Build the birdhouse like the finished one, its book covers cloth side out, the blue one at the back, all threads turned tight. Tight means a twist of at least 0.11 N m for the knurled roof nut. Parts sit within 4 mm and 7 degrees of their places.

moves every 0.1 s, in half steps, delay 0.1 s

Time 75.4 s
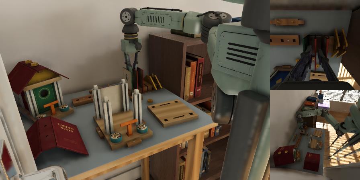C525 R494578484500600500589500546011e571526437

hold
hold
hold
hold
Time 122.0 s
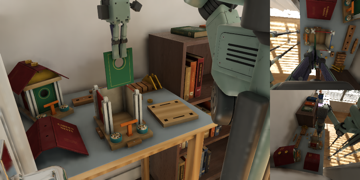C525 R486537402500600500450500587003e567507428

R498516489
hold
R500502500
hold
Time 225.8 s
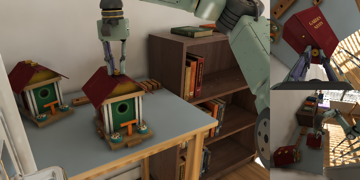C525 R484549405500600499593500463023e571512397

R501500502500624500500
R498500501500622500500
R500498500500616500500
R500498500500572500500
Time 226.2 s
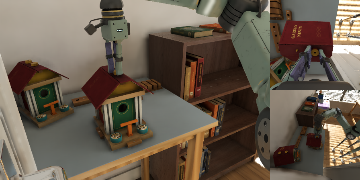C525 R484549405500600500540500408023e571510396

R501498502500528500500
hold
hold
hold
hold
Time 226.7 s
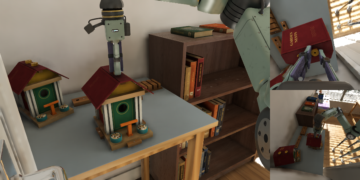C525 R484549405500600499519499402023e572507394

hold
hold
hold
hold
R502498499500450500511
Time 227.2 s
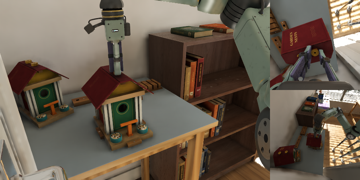C525 R484549405500600499519499402023e572507395

R502498499500400500500e493532519
R500498500500378500500
R499498498501380502500
R499500498501380502500e489536518
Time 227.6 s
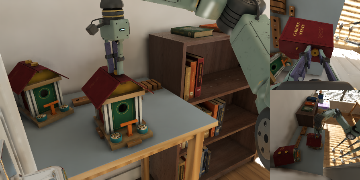C525 R484549405500600499577500436023e570516399

R500500500500376500500
R500498500500378500500e486532515
R500500500500378500500e494510505
R500502500502376499500e498502501
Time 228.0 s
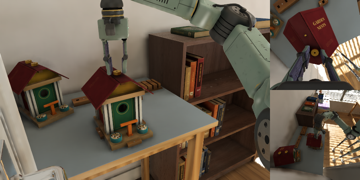C525 R484549405500600499600501509034e568521402

R502500499502376499500e500494497
R500500500500376500500e500502500
R500500500500376500500e503494497
R500500500500378500500e498502501
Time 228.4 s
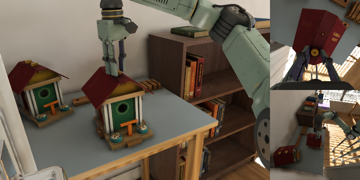C525 R484549405500600500546500589034e568521401

R502500499500378500500e500500500
R500500500500376500500e498504501
R500500500500376500500e502496499
R500500500500378500500e500498500
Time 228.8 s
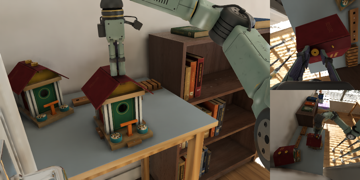C525 R484549405500600500469500595034e568521402

R500500500500378500500e502496499
R500500500500380500500e500500500
R500500500500378500500e498506501
R500500500500376500500e500502500
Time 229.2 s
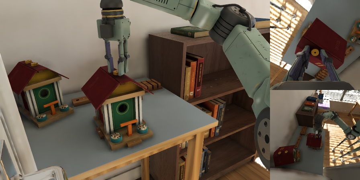C525 R484549405500600500407500536034e568521401

R500500500500378500500e503502500
R500500500500376500500e504498499
R500500500500378500500e498510504
R500500500500376500500e501504502
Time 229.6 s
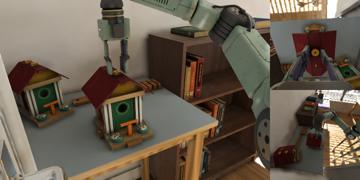C525 R484549405500600500421500439034e568522402

R500500500500388500500e503502500
R502500499500430500500
R500500500500472500500
hold
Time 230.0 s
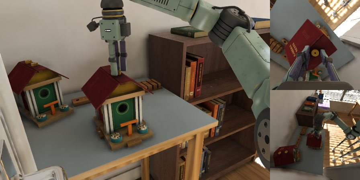C525 R484549405500600500474500403034e568523402

hold
R500500500500550500466e508482493
R500500500500600500500
R500500500500620500500e514462483
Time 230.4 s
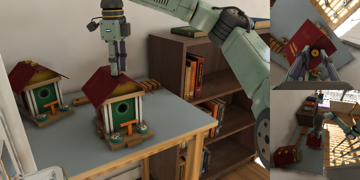C525 R484549405500600500452500413033e569520401

R500500500500620500500
R500500500500622500500e511460480
R500500500500622500500e506480489
R500500500500622500500
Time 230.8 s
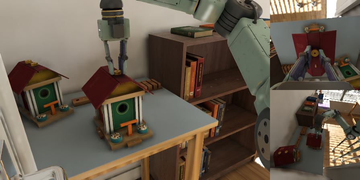C525 R484549405500600500402500482023e571513398

R500500500500624500500e500504503
R500500500500622500500
R500500500500622500500e498500501
R500500500500620500500e498502501
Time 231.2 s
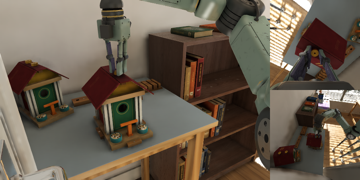C525 R484549405500600500418500558023e571512397

R500500500500622500500e500502500
R500500500500624500500e498504501
R500500500500624500500
R500500500500624500500e498502501
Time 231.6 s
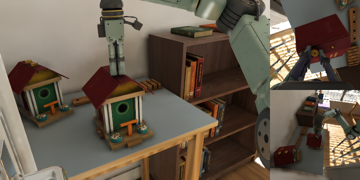C525 R484549405500600500493500600023e571513398

R500500500500624500500
R500500500500622500500e498502501
R500500500500620500500e498500501
R500500500500624500500e498502501
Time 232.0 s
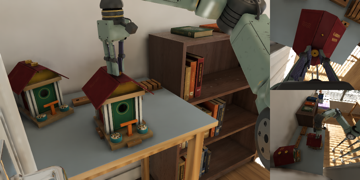C525 R484549405500600500580500559023e571512397

R500500500500624500500e498504501
R500500500500624500500e500500500
R498500501500622500500e500504503
R500500500500624500500
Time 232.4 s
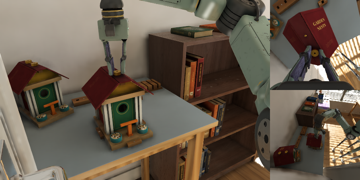C525 R484549405500600500599500485023e571512397

R500500500500624500500e502500499
R500500500500624500500
R497500500500616500500
R500500500500574500500
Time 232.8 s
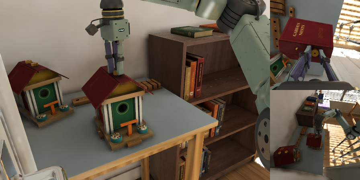C525 R484549405500600500550500413023e571511397

R500500500
R500500500500504500500
hold
hold
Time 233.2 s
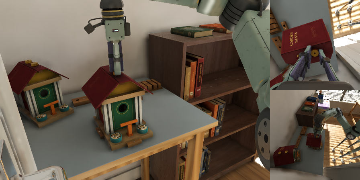C525 R484549405500600500519500402023e572509395

R500500500500450500511
R500500500500400500500e494536521
R498502501500380500500
R500502500500378500500e489540520
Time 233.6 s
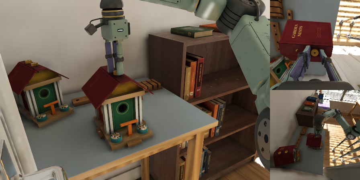C525 R484549405500600500569500428034e570515399

R500500500500378500500
R500500500500380500500e486532515
R500502500499378498500e493510504
R500502500499380498500e496502501
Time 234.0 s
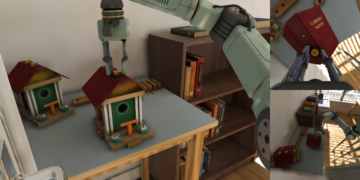C525 R484550405500600500600500509034e568521402

R500500500500378500500e499496498
R500500500500378500500e500500500
R500500500500378500500e500502500
R500500500500378500500e500502500
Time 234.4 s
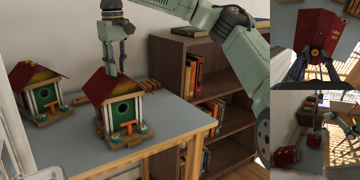C525 R484550405500600499564500577034e568521402

R500500500500380500500e500500500
R500500500500376500500e502498499
R500500500500376500500e502498499
R500500500500380500500e504498499
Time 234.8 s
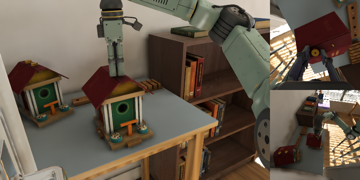C525 R484550405500600500480500598034e568521402

R500500500500378500500e500506503
R500500500500378500500e503500500
R500500500500378500500e501504502
R500500500500378500500e503494497
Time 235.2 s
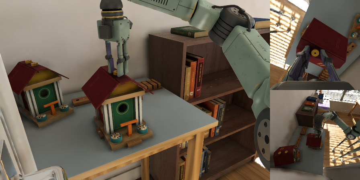C525 R484550405500600500411500545034e568521402

R500502500500380500500e500502500
R500500500500380500500e504498499
R500500500500378500500e500506503
R500500500500376500500e503498500
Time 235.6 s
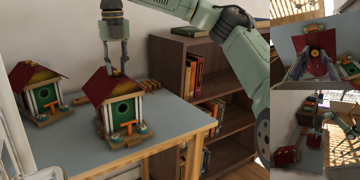C525 R484550405500600500414500449034e568521402

R500502500500378500500e497506503
R500500500500386500500e494516505
R500500500500428500500
R500498500500474500500
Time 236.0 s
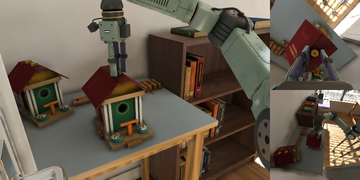C525 R484550405500600500472500404034e568524403

hold
hold
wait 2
R500502500
hold
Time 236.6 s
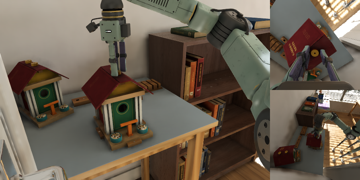C525 R484550405500600500474500403034e567524403

hold
hold
R500500500500550500466e506486495
R500500500500600500500e512472490
R500500500500622500500e514464485
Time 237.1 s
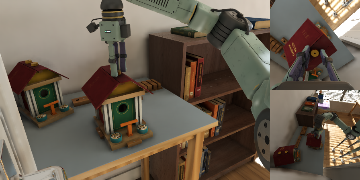C525 R484550405500600500452500412033e568521402

R500500500500622500500
R498500501500622500500e511462482
R498500501500620500500
R500500500500624500500e505482490
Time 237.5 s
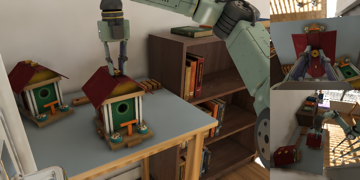C525 R484550405500600500402500483023e570513398

R500500500500622500500e502494496
R501500502500620500500e502500499
R501500502502622499500
R500500500500624500500e500498500
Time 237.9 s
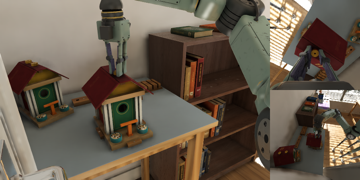C525 R484550405500600500425500566022e571512397

R500500500500620500500e498506504
R500500500500622500500e501502502
R500500500500622500500e498504501
R502500499500624500500e500500500
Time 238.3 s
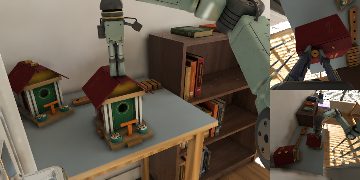C525 R484550405500600500493500600022e571513398

R500500500500624500500e497504503
R500500500500624500500
R500500500500622500500e499498498
R502498499500626500500e498502501
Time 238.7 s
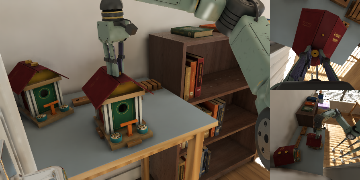C525 R484550405500600500581500559022e571512397

R500498500500622500500e498502501
R500500500500622500500e498502501
R500500500500620500500e502498499
R500498500500622500500e501502502
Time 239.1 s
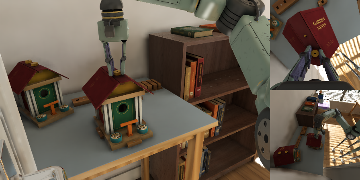C525 R484550405500600500596500473022e571513398

R500498500500620500500
R499500498500622500500
R500498500500614500500
R500498500500574500500
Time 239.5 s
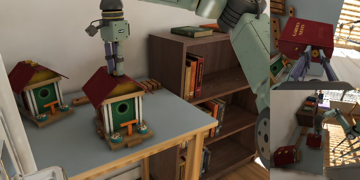C525 R484550405500600500540500408022e572509395

hold
hold
R500500500501500502500
hold
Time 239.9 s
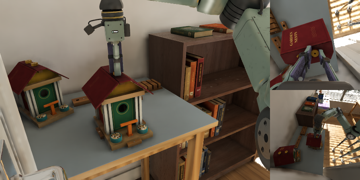C525 R484550405500600500519500402022e572508395

hold
R500498500500450500511e498512507
R500498500500400500500
R500500500500382500500e493540522
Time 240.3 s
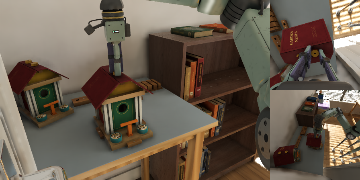C525 R484550405500600500543500410027e571511397

R500502500500380500500
R499500498500378500500e487538519
R500500500500376500500
R500500500502378499500e488532513
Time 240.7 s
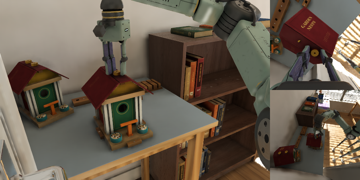C525 R484550405499600500594500465034e570518400

R500500500502378499500e494508502
R500500500500376500500e496502501
R503500500499378498500e503494497
R500500500500378500500e498502501
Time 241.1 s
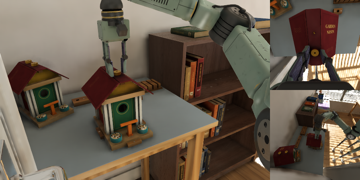C525 R484550405500600500579500561034e568521402

R500500500500380500500e500500500
R500500500500378500500e498502501
R500500500500380500500e502496499
R500500500500378500500e500500500
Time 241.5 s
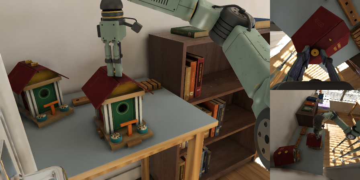C525 R484550405500600500513500599034e568521402

R500500500500376500500e503496497
R500500500500376500500e500500500
R500500500500376500500e498506501
R500500500500376500500e500502500
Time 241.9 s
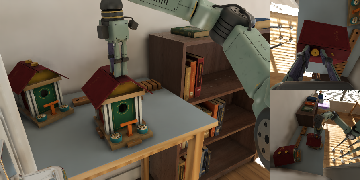C525 R484550405500600500432500573034e568521402

R500500500500376500500e500500500
R500498500500380500500e504496499
R500500500500380500500e500506503
R500500500500378500500e503500500
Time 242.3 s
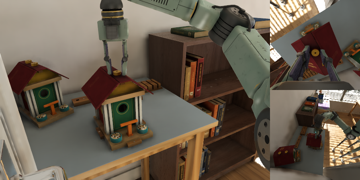C525 R484550405500600500402500481034e568521402

R500500500500376500500e501506502
R500498500500376500500e495512504
R500500500500386500500e498504501
R498500501500426500500
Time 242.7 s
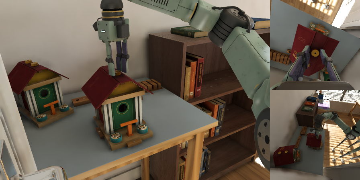C525 R484550405500600500444500417034e568523402

hold
hold
R500500500500500500500
Re503494497
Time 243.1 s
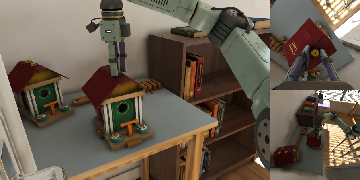C525 R484550405500600500474500403034e568523402

hold
hold
R500500500500544500467
R500500500500586500500e511476491
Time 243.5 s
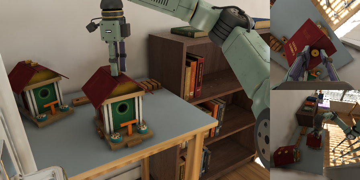C525 R484550405500600500471500404034e568521402

R500500500500602500500e514466485
R500500500500604500500
R500500500500604500500e510468484
R500500500500604500500
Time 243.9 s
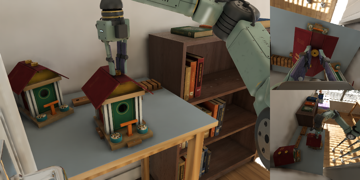C525 R484550405500600500419500442023e570516400

R500500500501604502500e503490495
R500500500500604500500
R500500500500604500500e500500500
R500500500500604500500
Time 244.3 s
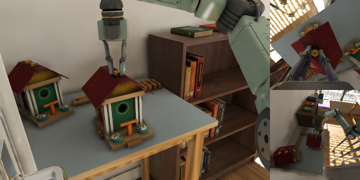C525 R484550405500600500401500515022e571513398

R500500500500604500500e500504503
R500500500500604500500
R500502500500604500500e500506503
R500502500500606500500
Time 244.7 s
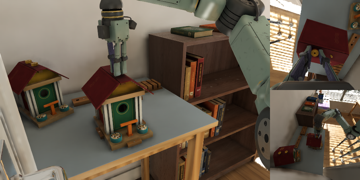C525 R484550405500600500439500579022e571512398

R500502500500606500500e500506503
R500502500500606500500
R500502500500604500500e500500500
R500502500500602500500e500500500
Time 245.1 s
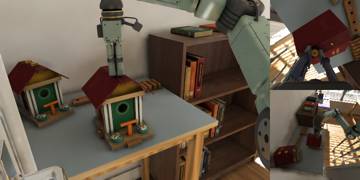C525 R484550405500600500512500599022e571512398

R500502500500584500500
R500502500500566500500e500500500
R499502498500556500500e497510505
R499502498500552500500
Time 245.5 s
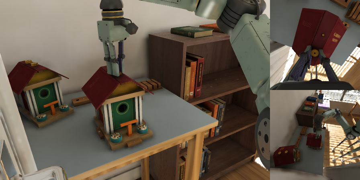C525 R484550405500600500568500573022e571512397

R500502500500552500500
R500502500500554500500e500500500
R500502500500554500500e497510505
R499502498500554500500
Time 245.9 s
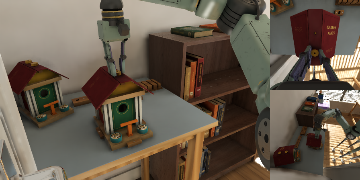C525 R484550405500600500593500537022e571513398

R499500498500552500500
R500500500500554500500e502498499
R500502500500554500500e500510506
R500500500500552500500
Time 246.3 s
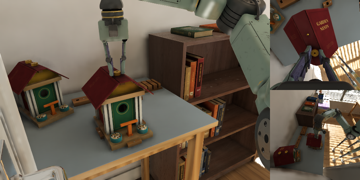C525 R484550405500600500600500499022e571513398

R500500500500554500500
R500500500500554500500e502498499
R500500500500554500500e497510505
R500500500500554500500
